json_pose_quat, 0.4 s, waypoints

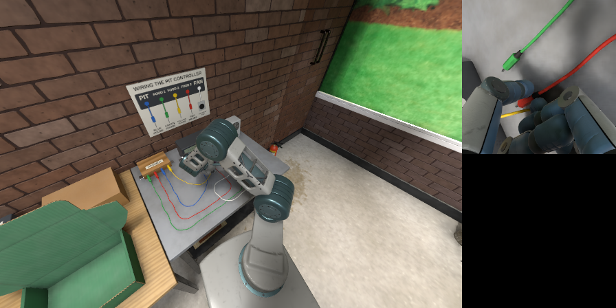R 618 7 13, 50 -36 -79, -22 83 -51, 2, tips 0 -22 161, -16 0 125, 0 -1 147, 23 0 96. Base. Camera 15 132 738, 64 -27 -72, -39 -92 0
{"arm": {"position": [0.618, 0.007, 0.013], "rotation": [0.224, -0.174, 0.930, -0.234], "gripper": 0.002, "thumb": [0.000, -0.022, 0.161], "index": [-0.016, 0.000, 0.125], "middle": [0.000, -0.001, 0.147], "ring": [0.023, 0.000, 0.096]}, "base": [0.000, 0.000, 0.000]}

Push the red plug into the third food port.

{"arm": {"position": [0.629, -0.010, 0.059], "rotation": [0.208, -0.190, 0.950, -0.134], "gripper": 0.000, "thumb": [0.000, 0.000, 0.150], "index": [-0.019, 0.000, 0.121], "middle": [0.000, -0.016, 0.135], "ring": [0.024, 0.000, 0.098]}}
